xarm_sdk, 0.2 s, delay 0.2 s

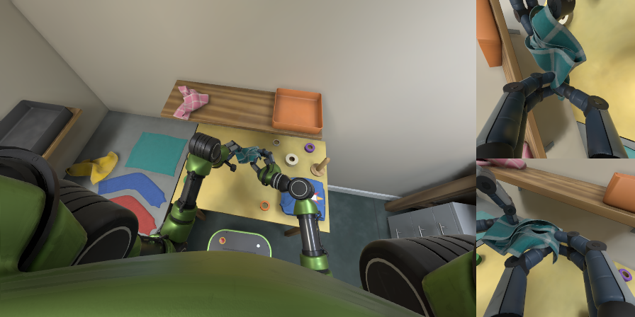R 466 -31 291, 87 38 -31, 46 -86 22, 0, tips 0 -4 142, 12 6 144, -12 5 144. L 467 67 296, 63 -46 -62, -48 39 -78, 0, tips 0 6 141, 12 -9 145, -12 -7 144. Base. Camera 94 8 957, 45 6 -89, 13 -99 0
right.set_servo_cartesian([466.1, -30.7, 291.4, 144.4, -67.6, 61.4])
right.set_gripper_position(0)
right.move_thumb(0.0, -4.3, 141.8)
right.move_index(11.5, 6.4, 144.5)
right.move_middle(-11.5, 4.9, 143.9)
left.set_servo_cartesian([467.1, 67.2, 296.3, -128.3, 1.5, -127.2])
left.set_gripper_position(0)
left.move_thumb(0.0, 5.5, 141.1)
left.move_index(11.5, -8.7, 145.2)
left.move_middle(-11.5, -6.6, 144.4)
base.move(0.0, 0.0, 0.0)

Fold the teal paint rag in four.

right.set_servo_cartesian([465.6, -31.3, 295.9, 146.6, -67.3, 59.4])
right.move_thumb(0.0, 10.5, 133.8)
right.move_index(11.5, -6.7, 138.2)
right.move_middle(-11.5, -7.0, 138.0)
left.set_servo_cartesian([466.8, 68.2, 296.4, -128.3, 1.5, -127.2])
left.move_thumb(0.0, -7.6, 134.9)
left.move_index(11.5, 5.3, 139.2)
left.move_middle(-11.5, 5.2, 138.8)
